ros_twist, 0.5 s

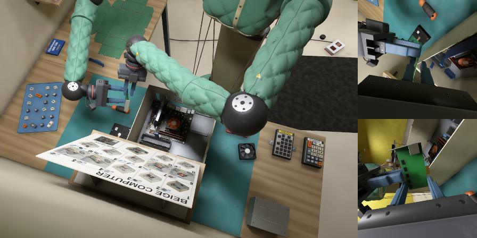R 685 -188 234, -62 68 -40, 59 7 -80, 51. L 671 -162 272, 59 7 -80, -61 69 -39, 17. Base. Camera 901 297 1138, -28 -23 -93, -60 80 -1

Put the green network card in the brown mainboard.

right_twist: {linear: {x: 0.000, y: 0.000, z: 0.000}, angular: {x: 0.00, y: 0.00, z: 0.00}}
right_gripper: {position: 0.041}
left_twist: {linear: {x: 0.003, y: 0.000, z: -0.006}, angular: {x: 0.00, y: 0.00, z: 0.00}}
left_gripper: {position: 0.000}
cmd_vel: {linear: {x: 0.000, y: 0.000}, angular: {z: 0.000}}
